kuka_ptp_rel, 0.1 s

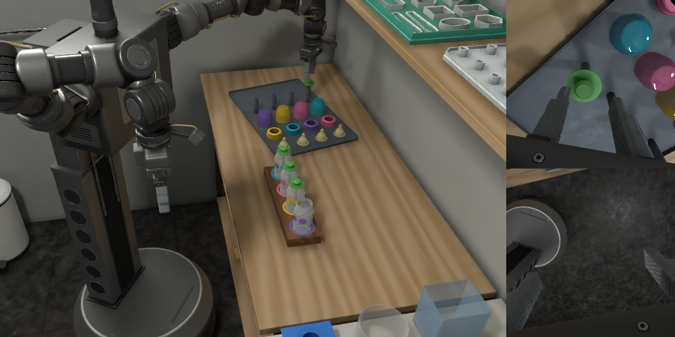R joints 155 48 -135 126 -74 36 -55, 394 -360 1180, 0 0 -100, 53 -85 0, 110. L joints 105 65 -133 47 -72 25 -117, 435 742 941, 0 -1 -100, -18 -98 1, 42. Torso joints 762. Base. Camera 854 -1061 1855, -27 75 -61, 94 35 1

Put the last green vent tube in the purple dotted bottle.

R: PTP_REL {A1 0.00, A2 -0.05, A3 0.04, A4 0.03, A5 0.02, A6 0.02, A7 0.08}
L: PTP_REL {A1 -0.15, A2 -0.15, A3 -0.18, A4 -0.46, A5 0.07, A6 0.37, A7 -0.23}
